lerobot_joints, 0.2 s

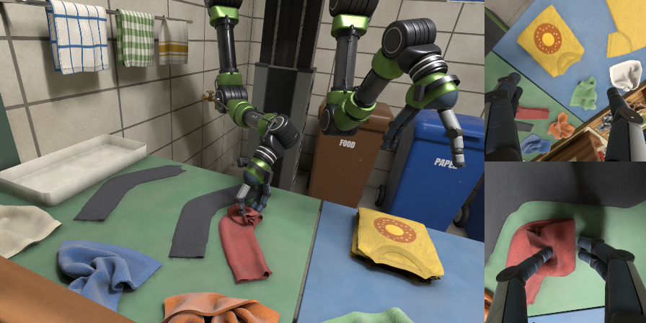R joints -48 14 81 -46 -80 -105, 491 86 823, 13 -6 -99, -90 41 -14, 38, tips 0 -28 145, 12 27 147, -12 27 146. L joints 23 12 131 -16 -95 -168, 484 435 1082, 12 12 -99, 71 69 17, 126, tips 0 75 145, 12 -74 147, -12 -74 147. Torso joints 656. Base. Camera 1111 264 1273, -86 -29 -43, -36 93 8
{"right_j1.pos": -47.8, "right_j2.pos": 13.8, "right_j3.pos": 81.0, "right_j4.pos": -46.3, "right_j5.pos": -80.2, "right_j6.pos": -105.3, "right_grip.pos": 30, "right_thumb_x.pos": 0.0, "right_thumb_y.pos": -27.9, "right_thumb_z.pos": 145.2, "right_index_x.pos": 11.5, "right_index_y.pos": 27.0, "right_index_z.pos": 146.5, "right_middle_x.pos": -11.5, "right_middle_y.pos": 27.0, "right_middle_z.pos": 146.4, "left_j1.pos": 23.0, "left_j2.pos": 12.1, "left_j3.pos": 131.0, "left_j4.pos": -16.2, "left_j5.pos": -94.9, "left_j6.pos": -167.5, "left_grip.pos": 100, "left_thumb_x.pos": 0.0, "left_thumb_y.pos": 75.2, "left_thumb_z.pos": 145.4, "left_index_x.pos": 11.5, "left_index_y.pos": -74.1, "left_index_z.pos": 146.5, "left_middle_x.pos": -11.5, "left_middle_y.pos": -74.1, "left_middle_z.pos": 146.5, "t1.pos": 656.3, "forward.pos": 0.0, "left.pos": 0.0, "turn_left.pos": 0.0}

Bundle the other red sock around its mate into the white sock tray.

{"right_j1.pos": -47.5, "right_j2.pos": 13.8, "right_j3.pos": 80.8, "right_j4.pos": -46.0, "right_j5.pos": -80.0, "right_j6.pos": -105.4, "right_grip.pos": 23, "right_thumb_x.pos": 0.0, "right_thumb_y.pos": -23.9, "right_thumb_z.pos": 145.2, "right_index_x.pos": 11.5, "right_index_y.pos": 22.0, "right_index_z.pos": 146.5, "right_middle_x.pos": -11.5, "right_middle_y.pos": 22.0, "right_middle_z.pos": 146.4, "left_j1.pos": 23.0, "left_j2.pos": 12.2, "left_j3.pos": 130.9, "left_j4.pos": -16.2, "left_j5.pos": -94.9, "left_j6.pos": -167.5, "left_grip.pos": 100, "left_thumb_x.pos": 0.0, "left_thumb_y.pos": 75.2, "left_thumb_z.pos": 145.4, "left_index_x.pos": 11.5, "left_index_y.pos": -74.1, "left_index_z.pos": 146.5, "left_middle_x.pos": -11.5, "left_middle_y.pos": -74.1, "left_middle_z.pos": 146.5, "t1.pos": 656.2, "forward.pos": 0.1, "left.pos": 0.0, "turn_left.pos": 0.0}
